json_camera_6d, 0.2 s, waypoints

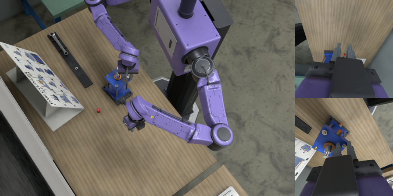R -96 -103 1702, -8 41 91, 100 -1 10, 22. L -55 123 1509, -9 41 91, -83 47 -30, 22. Base. Camera 1688, 9 -41 -91
{"right": {"position": [-0.096, -0.103, 1.702], "rotation": [-0.046, -0.912, 0.407, 0.995, -0.008, 0.096], "gripper": 0.022}, "left": {"position": [-0.055, 0.123, 1.509], "rotation": [0.549, 0.780, -0.299, -0.831, 0.472, -0.295], "gripper": 0.022}, "base": [0.000, 0.000, 0.000]}

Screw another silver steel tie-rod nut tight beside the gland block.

{"right": {"position": [-0.096, -0.103, 1.702], "rotation": [0.427, -0.808, 0.405, 0.900, 0.423, -0.104], "gripper": 0.000}, "left": {"position": [-0.055, 0.122, 1.509], "rotation": [0.556, 0.778, -0.294, -0.826, 0.478, -0.299], "gripper": 0.022}, "base": [0.000, 0.000, 0.000]}
